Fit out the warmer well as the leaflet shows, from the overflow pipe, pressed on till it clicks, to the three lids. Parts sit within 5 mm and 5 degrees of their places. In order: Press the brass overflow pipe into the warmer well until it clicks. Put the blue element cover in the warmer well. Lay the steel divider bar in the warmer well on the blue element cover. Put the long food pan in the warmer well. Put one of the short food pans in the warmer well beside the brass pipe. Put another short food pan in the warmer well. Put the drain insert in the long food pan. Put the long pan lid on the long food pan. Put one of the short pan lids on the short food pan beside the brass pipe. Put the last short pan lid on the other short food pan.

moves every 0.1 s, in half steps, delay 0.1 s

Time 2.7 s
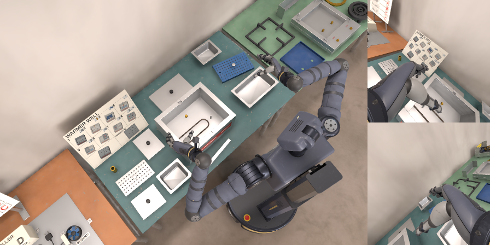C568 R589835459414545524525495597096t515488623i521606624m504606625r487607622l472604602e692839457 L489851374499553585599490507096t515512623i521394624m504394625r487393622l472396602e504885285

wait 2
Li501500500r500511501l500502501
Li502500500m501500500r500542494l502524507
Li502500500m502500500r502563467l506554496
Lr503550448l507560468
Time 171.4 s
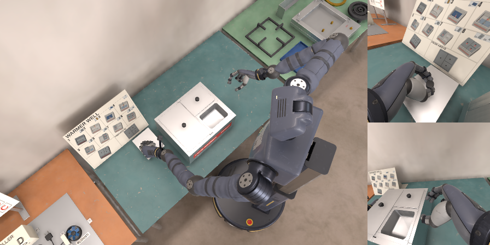C568 R561865449438564455442500581041t515519624i524575625m506575625r490540566l478539559e671790457 L435924390486572567598500520016t515468623i523437624m507436625r491460558l479460553e506848307

L492408493502512499500e449456428
L494394492502516499500t502476491r499499499l500499498e445440429
L499390496500520500500e447432435
L506390498500524500500e449426441
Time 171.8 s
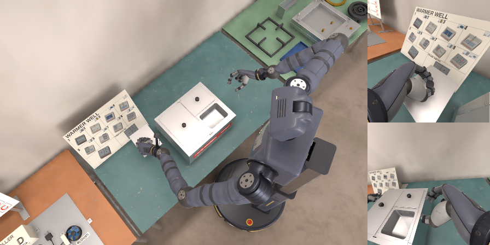C568 R561865449438564455442500581041t515519624i524575625m506575625r490540566l478539559e671790457 L435906389492572569599500512016t515468623i523437624m507436625r490459557l478459551e498841296

L516390500500526500500r500498499e454420447
L529394505500532500500e461416455
L540400509502536499500e465414464
L548414512502536499500e470418473
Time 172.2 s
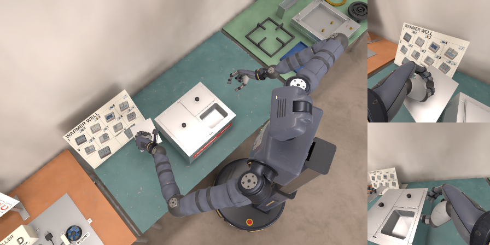C568 R561865449438564455441500581041t515519624i524575625m506575625r490540566l478539559e671790457 L441882389508572568599500488016t515468624i523437624m507436625r490457556l478458551e487820283

L557426516500538500500e475422484
L566442521500538500500e479428494
L570452523500538500500
L577464525500538500500
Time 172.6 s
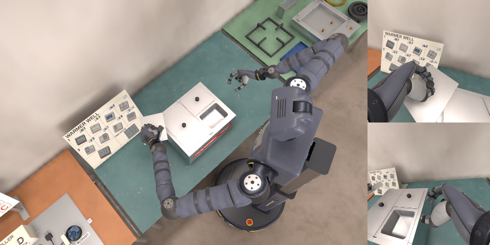C568 R561865449438564455442500581041t515519624i524575625m506575625r490540566l478539559e671790457 L453871393524573565594500466016t515468624i523437624m507436625r490457556l478458551e484809280

L581472527502538499500
L588484529502540499500
L591490530500538500500
L594498530500538500500
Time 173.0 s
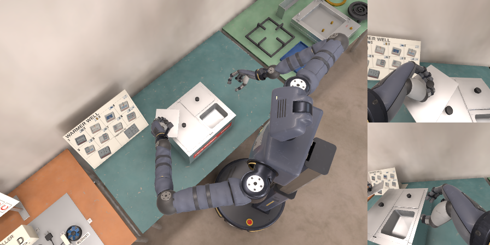C568 R561865449438564455442500581041t515519624i524575625m506575625r490540566l478539559e671790457 L474866399543572554579500438016t515468624i523437624m507436625r490457556l478458551e480796287

L598504532500538500500
L598510532500538500500
L600516532500536500500
L600522532500534500500
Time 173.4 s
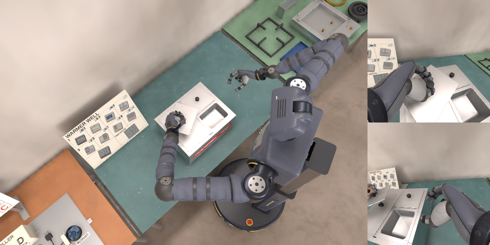C568 R561865449438564455442500581041t515519624i524575625m506575625r490540566l478539559e671790457 L495868405556572541559500419016t515468624i523437624m507436625r490457556l478458551e480790299

L600526532500534500500
L599528530500534500500
L598530532500534500500
L595534531500532500500
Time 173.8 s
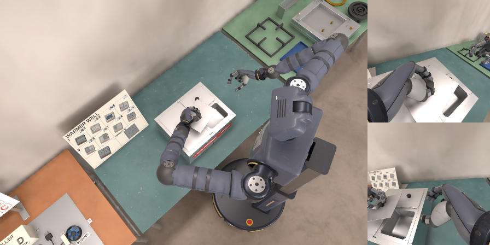C568 R561865449438564455442500581041t515519624i524575625m506575625r490540566l478539559e671790457 L517874412564572525537500407016t515468624i523437624m507436625r490457556l478458551e482791316

L588534526500528500500
L566528518500520500500
L541516513500514500500
L519508505500508500500
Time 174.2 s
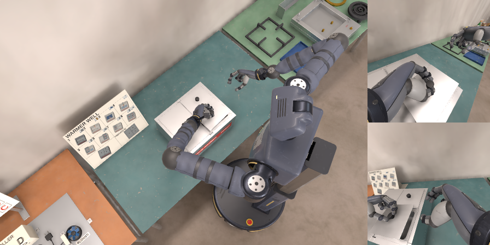C568 R561865449438564455442500581041t515519624i524575625m506575625r490540566l478539559e671790457 L532880416568572514521500402016t515468624i523437624m507436625r490457556l478458551e486794329

L508502501
hold
hold
hold
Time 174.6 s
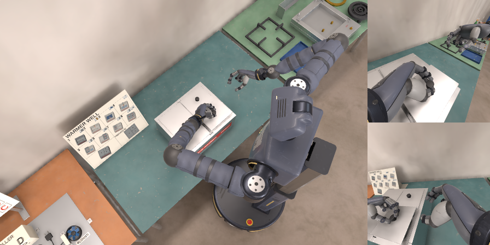C568 R561865449438564455441500581041t515519624i524575625m506575625r490540566l478539559e671790457 L533881416568572513520500402016t515468624i523437624m507436625r490457556l478458551e487794330

Lt501476491i499511497m499514494
L500500500
L500506500501500504500
L502514499502500509500
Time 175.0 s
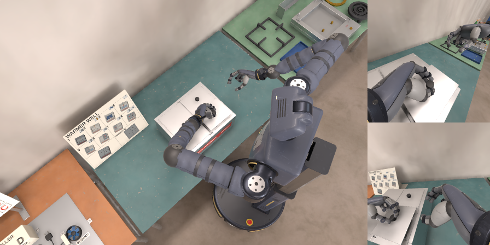C568 R561865449438564455442500581041t515519624i524575625m506575625r490540566l478539559e671790457 L533881416567573514520500402016t514468624i524438625m507436625r490457556l478458551e487795330

L502518499500500510500
L502520499501500507500
L502518499501500504500
L499516498
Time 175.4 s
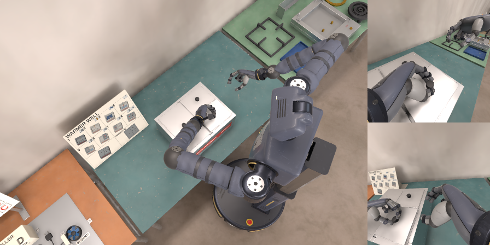C568 R561865449438564455442500581041t515519624i524575625m506575625r490540566l478539559e671790457 L533885416563576514520501402016t514468624i524438625m507436625r490457556l478458551e487798329

hold
L499506498
hold
hold
L499506498498496501500t503468486i497514495m498518491
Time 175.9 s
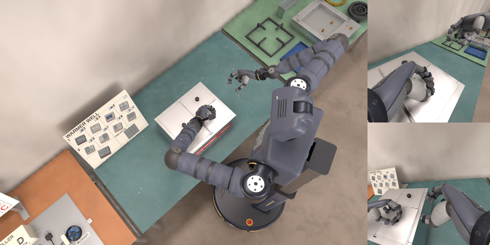C568 R561865449438564455442500581041t515519624i524575625m506575625r490540566l478539559e671790457 L533886416563576514520502402016t515468624i524438625m507436625r490457556l478458551e487800328

L499504498498494501500t504466484i497515494m498519490
L499506498
L499508498t503474490i498512496m501514494
Lt501491498i500504499m501505499
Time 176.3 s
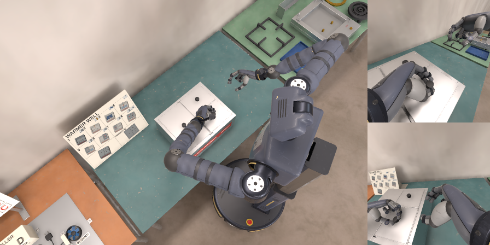C568 R561865449438564455442500581041t515519624i524575625m506575625r490540566l478539559e671791457 L533887416562577516522502403015t514468623i523439625m504437624r490457556l478458551e486802327

Lt500501500i500499500m501499500
Lt500502500i500498500m500498500
Lt500503500i500497500m500497500
Lt500504500i500496500m500496500
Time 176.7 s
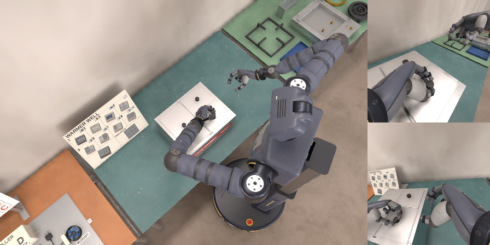C568 R561865449438564455441500581041t515519624i524575625m506575625r490540566l478539559e671790457 L533887416562577516522502403019t514470624i524436625m505435625r490457556l478458551e486802327

Lt500511500i500489500m500488500r500502504l500501504
Li500491500m501487500r500501503l500501503
Lm501488500r500502506l501502505
Li500498500m501492500r500501504l500500503
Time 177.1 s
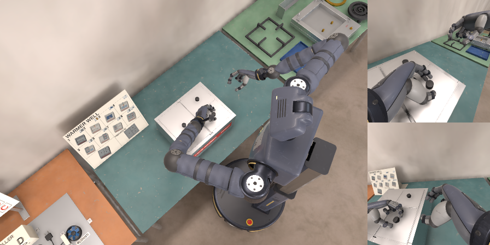C568 R561865449438564455442500581041t515519624i524575625m506575625r490540566l478539559e671790457 L533887416562577515522502403041t514480624i524426625m506422624r490458559l478459554e486802327

Lm500502501r500500504l500500503
Lm500506501r500500502l500500502
Lr500500502
Lt501500500m500504500r500500502l500500501
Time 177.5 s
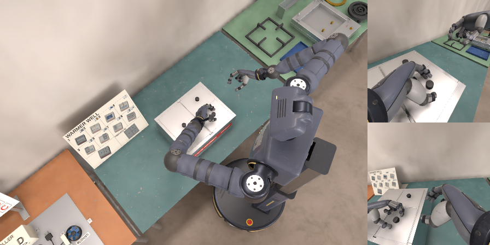C568 R561865449438564455442500581041t515519624i524575625m506575625r490540566l478539559e671790457 L533887416562577516522502403043t514482624i524425625m506421625r490459564l478460557e486802327

Lm500503500r500500502l500500501
hold
Lm500501500r500501501
Ll501501501
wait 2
Lm500499500e501496504
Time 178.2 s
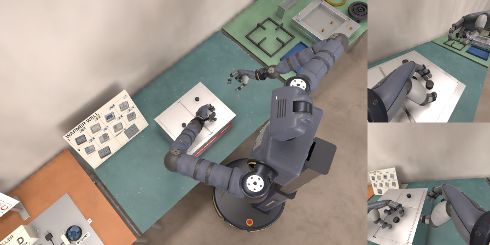C568 R561865449438564455442500581041t515519624i524575625m506575625r490540566l478539559e671790457 L533887416562577516522502403041t515482624i524425625m506426625r490460566l479461559e486802327

Le502490509
Le502486509
Le504486515
Lm500499500e506482521
